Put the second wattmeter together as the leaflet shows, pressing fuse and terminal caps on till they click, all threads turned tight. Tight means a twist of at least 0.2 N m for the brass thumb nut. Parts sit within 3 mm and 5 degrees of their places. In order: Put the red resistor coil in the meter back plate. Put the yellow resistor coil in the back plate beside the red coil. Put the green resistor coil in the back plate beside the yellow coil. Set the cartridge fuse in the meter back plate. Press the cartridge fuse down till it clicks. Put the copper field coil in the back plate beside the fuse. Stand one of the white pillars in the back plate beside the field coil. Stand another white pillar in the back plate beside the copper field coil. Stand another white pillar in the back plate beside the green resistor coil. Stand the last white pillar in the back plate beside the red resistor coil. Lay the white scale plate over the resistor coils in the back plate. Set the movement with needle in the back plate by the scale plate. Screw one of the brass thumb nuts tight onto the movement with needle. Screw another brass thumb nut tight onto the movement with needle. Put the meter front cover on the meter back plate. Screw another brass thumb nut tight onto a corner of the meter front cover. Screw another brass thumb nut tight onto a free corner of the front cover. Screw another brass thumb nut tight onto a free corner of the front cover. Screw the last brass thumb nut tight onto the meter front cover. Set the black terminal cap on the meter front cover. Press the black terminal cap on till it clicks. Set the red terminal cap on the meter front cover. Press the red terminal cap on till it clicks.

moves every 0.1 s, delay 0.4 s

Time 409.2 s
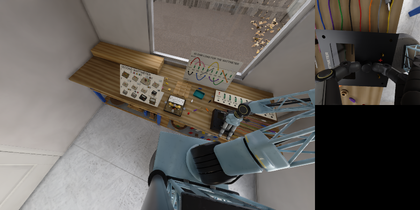C559 R638708329500600500463500407027t500470658i530624657m500521660r470625657e638533284

Ri500491508m500484491r500492506
Rt500512495i500492506m500482491r500492506
Rt500512495i500492506r500492506
R500499500i500494505r500492505
Rr500492505
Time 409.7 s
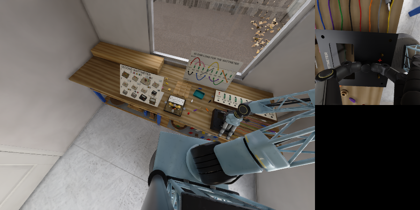C559 R638709329500600500463500407021t500474657i530619662m500518659r470618662e638533284

Ri500499500r500492505
Ri500498501r500492505
Ri500495503r500492505
Ri500494503r500492504
R498494501
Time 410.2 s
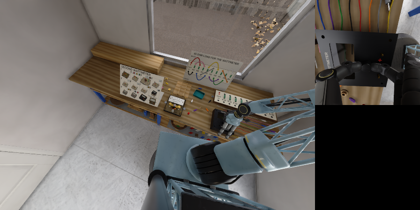C559 R638708329500600500463500407020t500474658i530608670m500518660r470606670e639533284

R494485502i500496502
R483479507i500495502r500497501
R468478513
R457480520i500496502
R452482522i500497501
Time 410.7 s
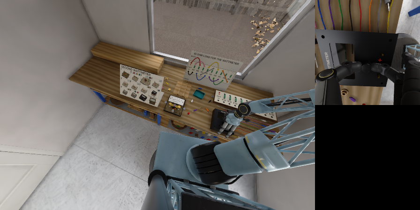C559 R637706329500600500463500407020t500474658i530601673m500518660r470596676e637531282

R450483522500501500500
R450484522
R450484522
R451484522
R450484522
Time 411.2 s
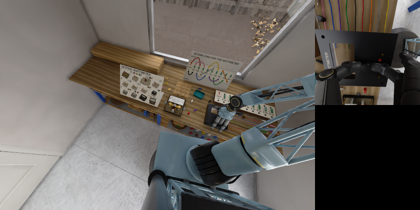C559 R616696339500600500462500408020t500474658i530595676m500518660r470594676e623522291

R450484522
R450484522
R451483522500500501500
R451483522
R451484522
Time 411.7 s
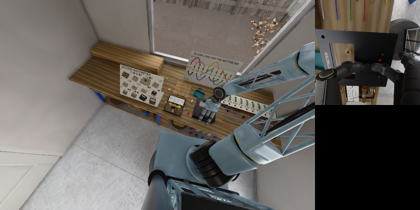C559 R591688350501600500462500408020t500474658i530595676m500518660r470594676e609517300

R450484522
R450484522
R451487522
R454492521
R459500519
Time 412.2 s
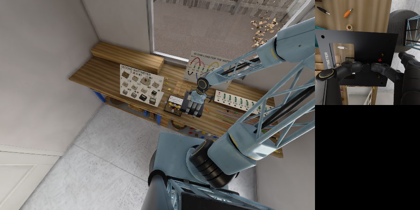C559 R565680362501600499461500408020t500474658i530595676m500518660r470594676e597514308

R465509515500501500500
R475519511
R485528507
R494533503
R498535500
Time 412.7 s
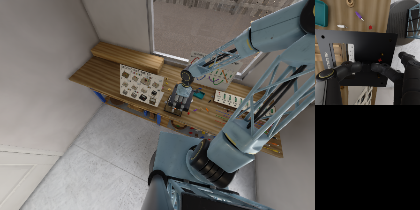C559 R541679373501600499461499408020t500474658i530595676m500518660r470594676e588517320

R500531499
R500525499
R501515500
R500506500
R500500500
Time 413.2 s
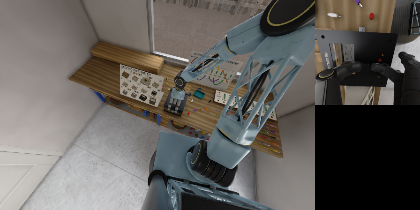C559 R538695374500600499461499408020t500474658i530595676m500518660r470594676e583527335

hold
hold
R501499500501500500500
hold
hold
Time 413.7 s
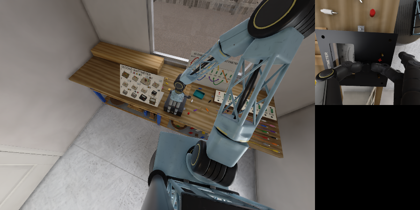C559 R538699374500600499461499408020t500474658i530595676m500518660r470594676e582529339

hold
hold
R500499499500499500500
R500500499
R500502499
R500504499
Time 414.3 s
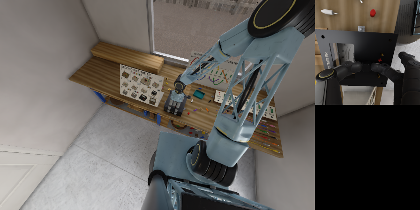C559 R539699374500600500461500408020t500474658i530595676m500518660r470594676e581529339

R500505500
R500505500
R500505500
R500505499
R500504500
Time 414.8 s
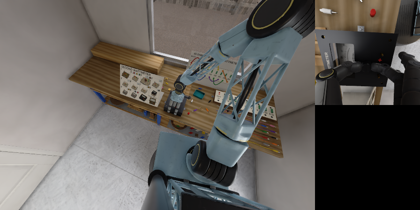C559 R539701374500600500461500408020t500474658i530595676m500518660r470594676e581530340

R500504500
R500504500
R500504500
R500499500
hold
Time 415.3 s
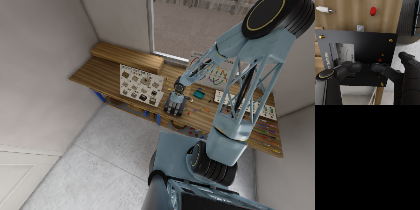C559 R539704374500600500461500408020t500474658i530595676m500518660r470594676e580532342

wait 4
R500499500t500511495m500483492
Rt500505498m500492497
Rt500499500m500499500
R500498500m500501500
R500498500
R500498500500500501500t500499499m500501499
R500495500t500498499m500501499
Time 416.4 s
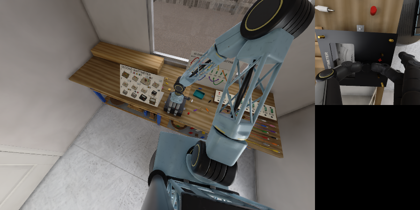C559 R538704374500600500461500408022t500473658i530595676m500519660r470594676e579532342

R500491500t500494500i500505498m500506499r500506497
R500486500i500517491m500509500r500516491
R500485499t500497500i500520489m500507500r500517491
R501489499t500501500i500519488r500516490
Ri500514489r500514491
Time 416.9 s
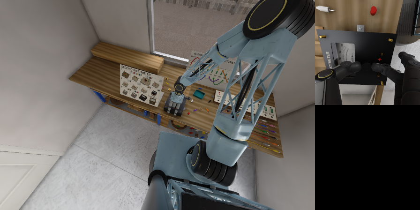C559 R538702374499600500461500408027t500471657i530596676m500522660r470595676e581531341

Ri500509492r500512491
Ri500506495r500509493
R499499501i500504497
R499494506500499500500r500504496
R498489514500497500500r500502498
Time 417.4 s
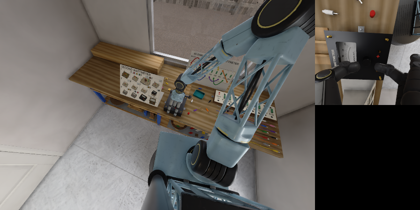C559 R539698374499600500461500408036t500469658i530621660m500528660r470621661e583528337

R496492528500494500500
R493498542500492500500r500503497
R492503551500490500500
R492504553500490500500
R492504553500490500500
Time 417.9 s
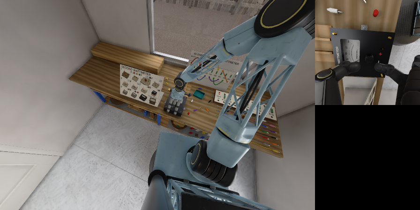C559 R538695380499600500466500406036t500470658i530625657m500528660r470622659e585529338

R491504553500489500500
R492504553501489500500
R492504553501489500500
R492504554501489500500
R492504554501490500500
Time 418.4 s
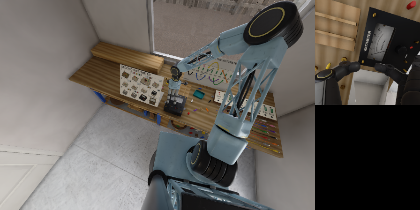C559 R534696407499600498484498401036t500470658i530625657m500528660r470622659e590545350

R491504553501490500500
R491504553501489499500
R491506553501489499500
R491509552501490500500e485540522
R492515550502490500500e483544522
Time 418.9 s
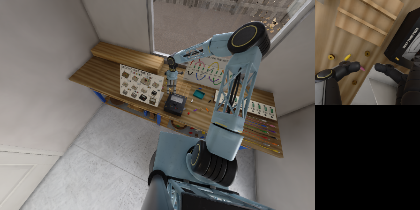C559 R529698437500600497505497400036t500470658i530625657m500528660r470622659e589563363

R493523546502491500500
R494529535502493500500
R496532522501496500500
R498526511
R498517504502499500500
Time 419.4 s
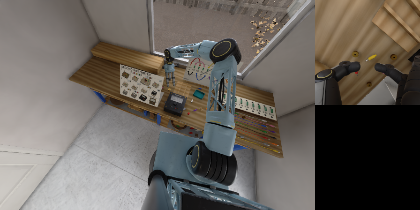C559 R526705461500600497522497402036t500470658i530625657m500528660r470622659e580585375

R500507501
hold
hold
hold
hold
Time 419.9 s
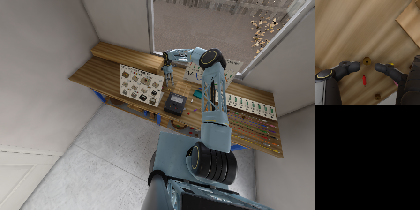C559 R525716467500600498526498403036t500470658i530625657m500528660r470622659e575596378

R500501499
R501502500
R501503500
R502503500
R501503499
R501503500
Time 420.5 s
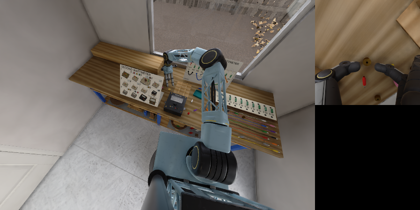C559 R525716467500600499526499403036t500470658i530625657m500528660r470622659e575596378

R500504500
R500505500
R500505500
R500505500
R500505500
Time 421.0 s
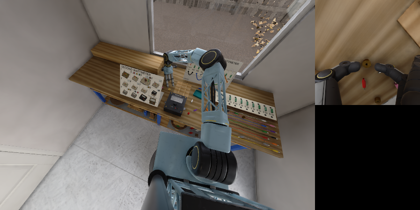C559 R525718467500600499526499403036t500470658i530625657m500528660r470622659e576597378

R500505499
R500505500
R499505500
R500499500t500503500m500497500r500502498
R500499499t500506501m500493501
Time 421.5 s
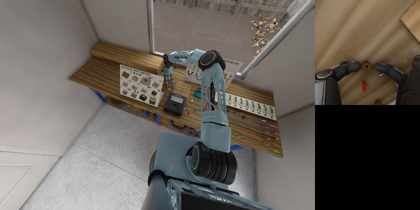C559 R526721467500600499526498403036t500470658i530625657m500528660r470622659e575599379

Rt500509501m500490501
Rt500501500i500499501m500498499r500502498
Rt500501499i500496503m500499498r500499500
Rt500501499i500495505m500499498r500498502
Rt500503499i500495504m500495499r500498501
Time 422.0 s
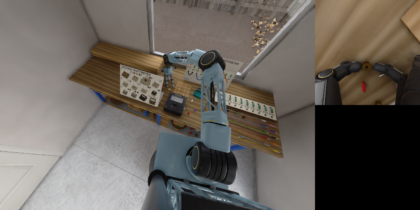C559 R526721467500600499526499403025t500475658i530625657m500523660r470621660e575598379

Rt500504498i500492506m500493498r500497503
Ri500492506r500494504
Rt500505499i500492506m500494498r500493505
Ri500492505r500492505
Ri500492505r500492505
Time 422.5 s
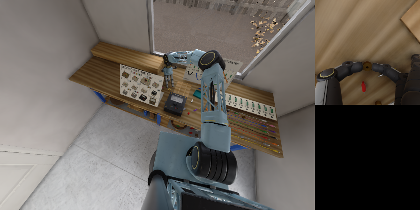C559 R526721467500600498526498403020t500476657i530618663m500520659r470617664e575599379

Ri500492505m500493498r500492505
R499497501501500500500t500505498i500492505r500492505
R499487501
R500473499i500492505m500493497r500492505
R502457494i500492505r500492505
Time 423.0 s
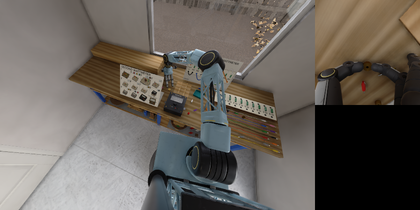C559 R526720467501600497526497403019t500478658i530611667m500520659r470611667e575599379

R505450486i500491504
R509454473
R513465460e528453477
R516476451i500498501r500500499e531456474
R517485446500500500500e529459473
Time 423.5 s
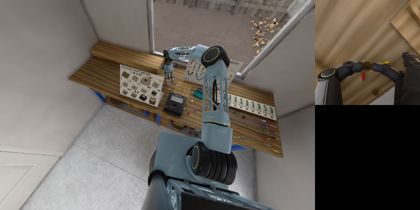C559 R526705465501600499526499403019t500478657i530600674m500520660r470600674e578586375

R517491444m500492496r500500499
R514493443r500496501
R510494443
R505495442
R500495441
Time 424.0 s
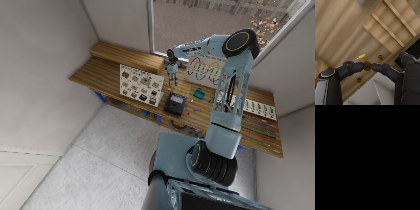C559 R533693440501600500526500403018t500478657i530595676m500520660r470598674e591563362

R494494442
R488494443499500500500e497473479
R483494444
R479495445
R475496447500500501500
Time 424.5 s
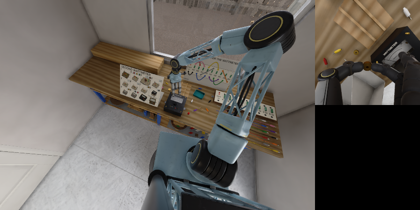C559 R535690410501600500526500403018t500478658i530595676m500519659r470595676e595545348

R473499448
R475505451
R478515457
R484521468
R492521482
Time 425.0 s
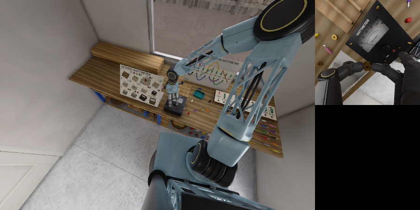C559 R522688379500600502525501403018t500478658i530595676m500519659r470595676e586531340

R498515493
R500508499
hold
hold
hold
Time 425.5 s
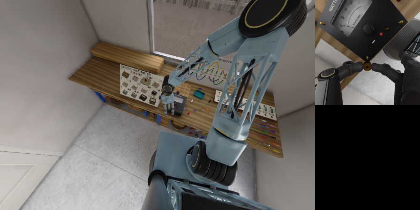C559 R516697368500600501525501403018t500478658i530595676m500519659r470595676e575531343

hold
R500500500
R501502501
R502503501
R502504502
R502504501
R502504501
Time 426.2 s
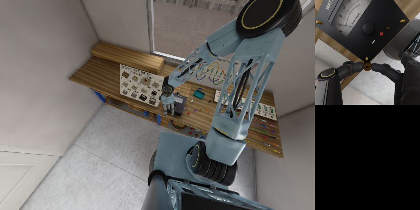C559 R517698368500600501526501403018t500478658i530595676m500519659r470595676e575532344

R502504501
R501505501
R501505500
R500505500
R500505500
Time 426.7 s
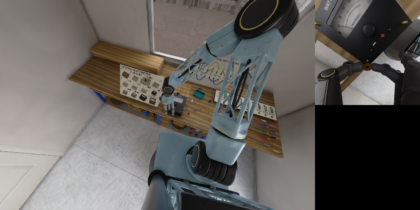C559 R518700369500600501526501403018t500478658i530595676m500519659r470595676e575533345

R500506500
R500505500
R500505500
R500504500e500504504
R500499500e500500499
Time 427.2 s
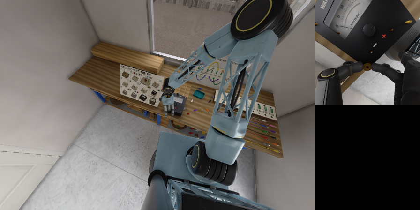C559 R518703369500600501526501403018t500478658i530595676m500519659r470595676e574535347

hold
hold
hold
hold
hold
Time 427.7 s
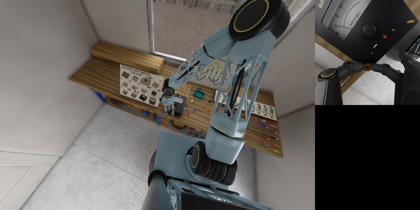C559 R518703369500600501526501403018t500478657i530595676m500520659r470595676e573535348

R500500499500517500500m500491496
R500500499500534500500m500490495
R499499499499542499500t500505498
R499499499499542499500
R499499499500542500500m500491496
R499499499500542500500t500504499m500493497
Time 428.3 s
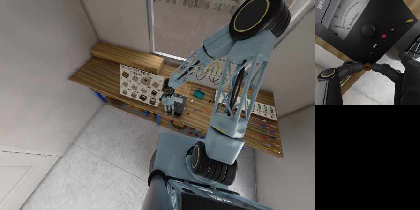C559 R518703369500600501510501401018t500478657i530595676m500519659r470595676e570534347

R499500499500542500500t500502499m500498499
R499500500500536500500t500500499m500501500
R499499500500506500500t500499500
R500500499500473500500m500501500
R501500499500455500500t500500499m500501500
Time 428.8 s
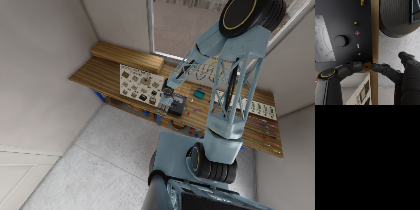C559 R518703369500600500438500421018t500477658i530595676m500519659r470595676e559529344

R500500500500451500500t500498500i500502499m500503500r500502499
R500500500500451500500
R500500501500455500500t500498500
R500500505500472500500
R499500509500489500500t500499500i500510495r500510495
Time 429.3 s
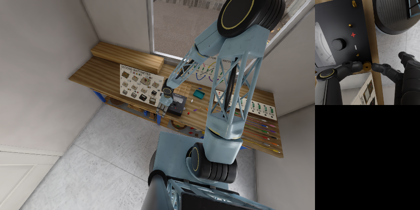C559 R517703369500600500457500410022t500475658i530595676m500521659r470595676e564531345

R494500508t500501500i500515492m500501500r500514493
R489499505t500501500i500514492m500499500r500513493
R486500502i500509494m500496500r500510494
R487501498i500505497m500495499
R493500488m500495499r500503498
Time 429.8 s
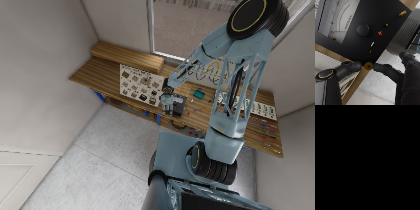C559 R517703371501600500509500400030t500473658i530601673m500526660r470601673e571535348

R500500479i500505497m500499499r500505497
R507499483i500507495m500501500r500508494
R511499493i500508494r500508494
R513500501i500506495r500506495
R517501502i500503497
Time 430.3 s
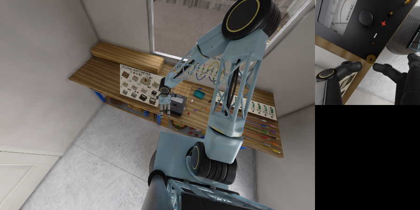C560 R512703368501600500508500400025t500474658i530614666m500523660r470613666e566534348

R518501500
R518501497r500501498e513499497
R516501497t500506498e512499498
R514501500t500507498r500501499e510500498
R508501511t500507498e510504502
